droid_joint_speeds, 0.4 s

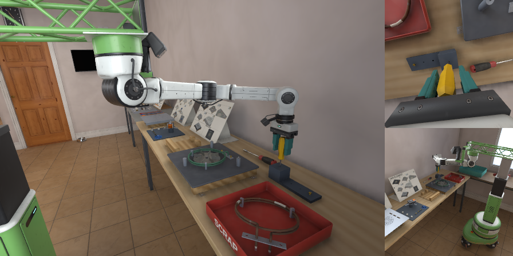R joints -23 82 90 65 -83 -87 -42, 906 -131 139, 0 0 -100, 1 100 0, 48. Torso joints 454. Base. Camera 281 -658 479, 37 88 -29, 91 -40 -5

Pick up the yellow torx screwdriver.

[0.04, 0.01, 0.01, -0.04, 0.00, -0.04, 0.04, 0.49, 0.000, 0.000, 0.000, 0.000]
